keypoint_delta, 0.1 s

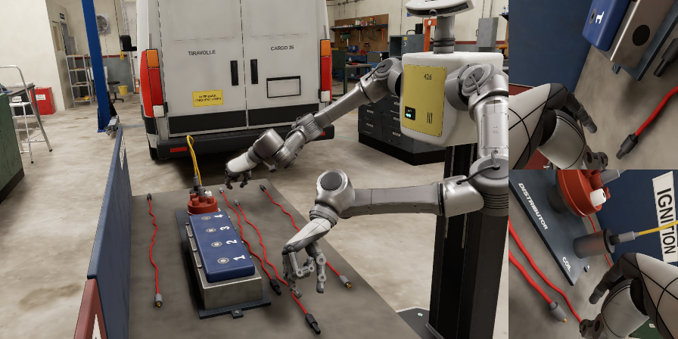R -94 523 1511, -14 83 54, -97 0 -25, 14, tips 15 29 134, 16 72 135, 7 47 80, -10 43 71. L 91 521 806, 14 83 -54, 97 0 26, 18, tips 15 -26 134, 16 -75 135, 7 -47 80, -11 -43 71. Base. Camera 604, -1 29 96, 100 5 0

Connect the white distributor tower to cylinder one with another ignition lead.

R500517499504498504495498501t499500501i500500500m500500500r500500500 L500519501505498497496498495t499500500i500500500m500500500r500500500 B500500500
